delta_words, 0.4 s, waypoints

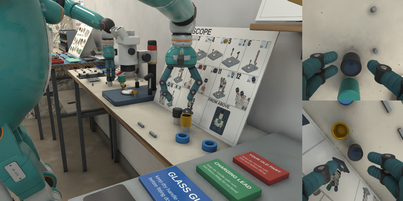R 85 213 696, 0 100 -1, -100 0 9, 44, tips 0 -31 145, 12 30 146, -12 30 147. L -204 257 1162, -1 100 -1, -31 0 95, 43, tips 0 31 145, 12 -30 147, -12 -30 146. Base. Camera 305, 0 31 95, 100 0 0

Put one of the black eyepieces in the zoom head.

R up 1 tipaway 0 open 1t500500500i500500500m500500500 L right 0 tipaway 0 close 11t500494500i500506500m500506500 B500500500
